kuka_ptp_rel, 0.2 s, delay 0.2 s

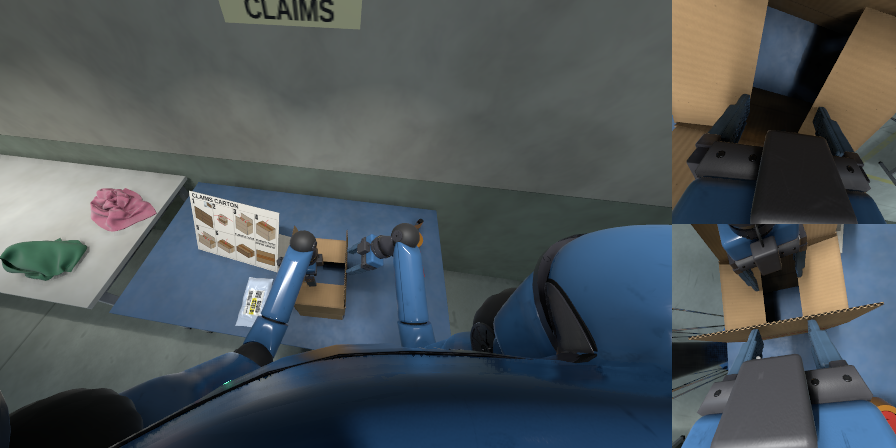R joints 10 -9 121 38 -104 -71, 402 -135 276, 17 58 -80, 96 -28 0, 66. L joints -30 8 94 1 -100 -70, 435 3 183, 2 -4 -100, -98 17 -2, 92. Torso joints 826. Base. Head -12 56. Camera 99 -15 980, 55 -12 -83, -21 -98 0

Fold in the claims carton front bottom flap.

R: PTP_REL {A1 -3.80, A2 0.22, A3 -3.11, A4 -1.11, A5 4.43, A6 1.17}
L: PTP_REL {A1 0.00, A2 0.05, A3 -0.07, A4 0.00, A5 0.00, A6 0.00}
L: GRIP(92.5)
